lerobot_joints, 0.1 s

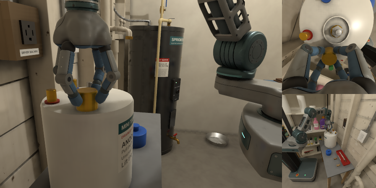R joints 26 -76 35 67 1 78 -135, 510 285 283, 0 0 -100, -100 -7 0, 42, tips 0 -29 158, 30 0 158, 0 32 158, -31 0 158. Torso joints 583. Camera 262 591 399, 36 -89 -29, -92 -38 4
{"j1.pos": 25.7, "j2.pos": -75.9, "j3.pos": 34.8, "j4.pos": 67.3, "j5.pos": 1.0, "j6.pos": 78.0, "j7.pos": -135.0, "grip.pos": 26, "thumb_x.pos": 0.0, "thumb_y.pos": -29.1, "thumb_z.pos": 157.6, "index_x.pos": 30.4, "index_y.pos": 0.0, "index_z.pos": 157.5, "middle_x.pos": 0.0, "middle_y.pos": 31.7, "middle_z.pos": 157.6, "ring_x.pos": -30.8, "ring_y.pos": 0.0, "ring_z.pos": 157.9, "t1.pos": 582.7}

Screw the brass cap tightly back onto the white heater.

{"j1.pos": 25.7, "j2.pos": -76.0, "j3.pos": 34.8, "j4.pos": 67.3, "j5.pos": 0.9, "j6.pos": 78.0, "j7.pos": -134.9, "grip.pos": 14, "thumb_x.pos": 0.0, "thumb_y.pos": 1.5, "thumb_z.pos": 139.0, "index_x.pos": -13.7, "index_y.pos": 0.0, "index_z.pos": 126.4, "middle_x.pos": 0.0, "middle_y.pos": -14.1, "middle_z.pos": 125.5, "ring_x.pos": 16.0, "ring_y.pos": 0.0, "ring_z.pos": 123.8, "t1.pos": 582.7}
